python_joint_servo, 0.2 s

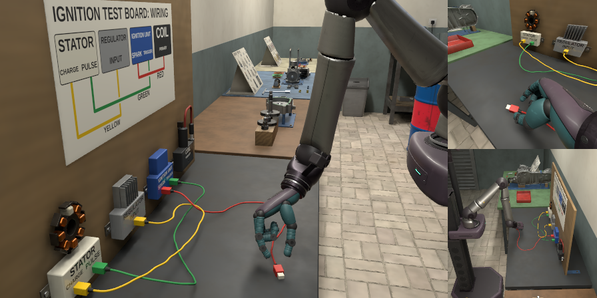R joints -21 54 -12 121 -53 -53 64, 436 216 41, -20 55 -81, 94 34 0, 15, tips 15 26 124, 15 69 125, 6 43 74, -10 41 66, -22 39 59. Torso joints 703. Base. Camera 384 954 515, 21 -92 -32, -98 -22 0
arm.servo_j([-0.360, 0.944, -0.213, 2.105, -0.923, -0.928, 1.121])
arm.gripper.move(0.015)
arm.move_thumb(0.015, 0.026, 0.124)
arm.move_index(0.015, 0.069, 0.125)
arm.move_middle(0.006, 0.043, 0.074)
arm.move_ring(-0.010, 0.041, 0.066)
arm.move_little(-0.022, 0.039, 0.059)
torso.move(0.703)
base.move(0.000, 0.000, 0.000)

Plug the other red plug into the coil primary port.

arm.servo_j([-0.370, 0.962, -0.205, 2.100, -0.897, -0.930, 1.107])
arm.move_index(0.015, 0.068, 0.125)
arm.move_middle(0.006, 0.044, 0.074)
arm.move_ring(-0.010, 0.040, 0.065)
arm.move_little(-0.021, 0.039, 0.059)
